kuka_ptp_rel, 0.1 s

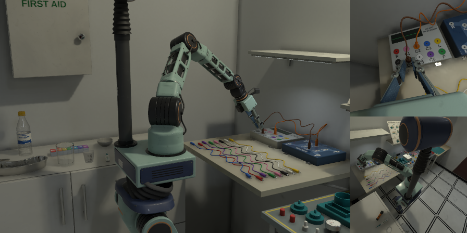R joints -54 47 -35 88 11 20 26, 671 282 87, 58 -2 -81, 0 -100 2, 21. Torso joints 372. Base. Camera -482 -1178 555, 41 88 -23, 91 -42 0

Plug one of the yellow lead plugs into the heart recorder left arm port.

PTP_REL {A1 -1.10, A2 -2.11, A3 -0.99, A4 0.09, A5 -0.29, A6 2.95, A7 0.73}
